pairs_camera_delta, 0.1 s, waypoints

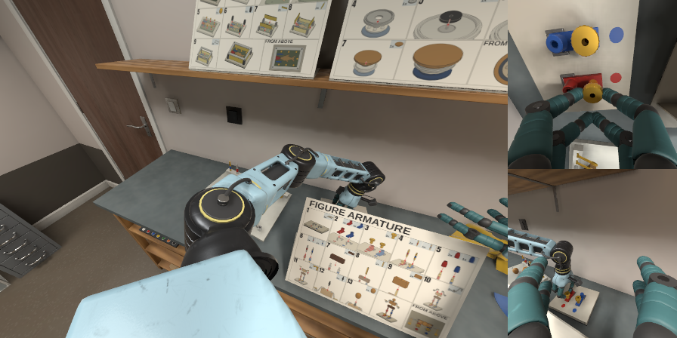R 513 97 390, -10 -55 83, 100 -6 8, 112, tips 19 -66 131, 19 66 131, -19 66 131, -19 -66 131. L 353 174 722, -16 70 69, -41 59 -69, 20, tips 19 18 130, 19 -18 130, -19 -5 130, -19 5 130. Base. Head 72 38. Camera 657, 0 -78 -62

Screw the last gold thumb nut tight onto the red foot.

R: position x=+0 y=+0 z=+0 rotation rx=+0.0 ry=+0.5 rz=+0.4 thumb thumb_x=+0 thumb_y=+0 thumb_z=+0 index index_x=+0 index_y=+0 index_z=+0 middle middle_x=+0 middle_y=+0 middle_z=+0 ring ring_x=+0 ring_y=+0 ring_z=+0 | L: position x=+10 y=-6 z=+8 rotation rx=-0.1 ry=+37.0 rz=+29.2 grip=-14 thumb thumb_x=+0 thumb_y=-21 thumb_z=-8 index index_x=+0 index_y=+35 index_z=-22 middle middle_x=+0 middle_y=+30 middle_z=-22 ring ring_x=+0 ring_y=-30 ring_z=-22 | base forward=+0 left=-1 turn_left=+0.0 | head pan=-0.4 tilt=+0.0
